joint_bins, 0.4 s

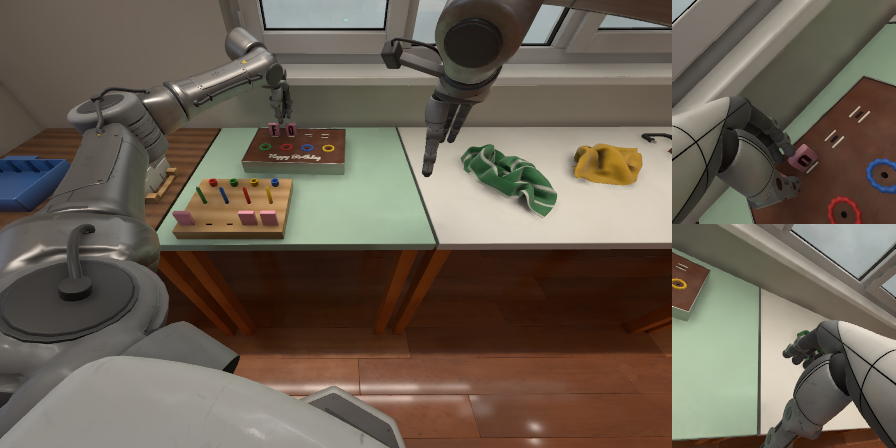R joints 106 37 -68 98 -105 93 -98, 559 54 247, 0 0 -100, 100 0 0, 104, tips 9 -10 133, 25 112 135, 7 113 135, -11 113 131. L joints 64 70 -53 73 68 -62 31, 781 545 123, 0 1 -100, -98 -19 -1, 24, tips 15 -30 134, 26 -71 136, 7 -70 135, -11 -43 71. Torso joints 570. Base. Camera 127 37 487, 60 29 -74, 43 -90 0

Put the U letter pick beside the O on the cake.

128 128 128 128 128 128 128 255 128 128 128 128 128 128 128 128 128 128 128 128 111 152 145 152 173 136 62 59 128 128 128 128 128 128 128 128 128 128 128 128 128 128 128 128
